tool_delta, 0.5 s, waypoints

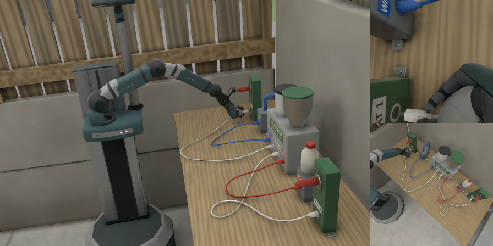R 242 909 2037, 70 39 59, -2 85 -53, 4, tips 15 32 124, 17 57 126, 7 45 62. Base. Camera 1780, -5 42 91, 99 11 0

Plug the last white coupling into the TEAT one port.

R503500503499501502496t502517495i502484494m500500500
